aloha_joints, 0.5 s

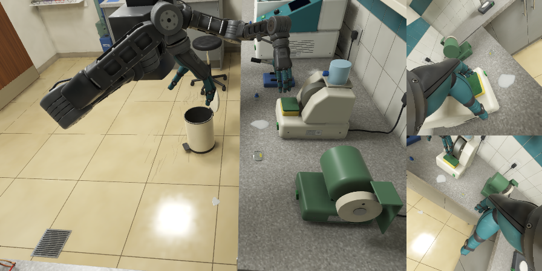R joints 98 116 -58 138 -70 103 -154, 234 -417 1246, -34 -1 -94, 94 -1 -34, 96, tips 15 -12 123, 21 106 124, 4 106 125, -13 107 122. L joints 65 11 -58 85 71 -78 -24, 539 -86 1087, 8 4 -100, -11 99 3, 96, tips 15 12 123, 21 -106 124, 4 -106 125, -13 -107 122. Torso joints 416. Base. Camera 394 -1097 1663, -15 75 -65, 99 12 -8
[1.135, 0.195, -1.004, 1.476, 1.232, -1.364, -0.419, 1.00, 0.015, 0.012, 0.123, 0.021, -0.106, 0.124, 0.004, -0.106, 0.125, -0.013, -0.107, 0.122, 1.711, 2.018, -1.016, 2.411, -1.223, 1.795, -2.693, 1.00, 0.015, -0.012, 0.123, 0.021, 0.106, 0.124, 0.004, 0.106, 0.125, -0.013, 0.107, 0.122, 0.416, 0.000, 0.000, 0.000]

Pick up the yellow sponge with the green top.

[1.191, 0.019, -1.025, 1.203, 1.250, -1.322, -0.593, 1.00, 0.015, 0.012, 0.123, 0.021, -0.106, 0.124, 0.004, -0.106, 0.125, -0.013, -0.107, 0.122, 1.711, 2.019, -1.017, 2.411, -1.222, 1.794, -2.693, 1.00, 0.015, -0.012, 0.123, 0.021, 0.106, 0.124, 0.004, 0.106, 0.125, -0.013, 0.107, 0.122, 0.416, 0.000, 0.000, 0.000]
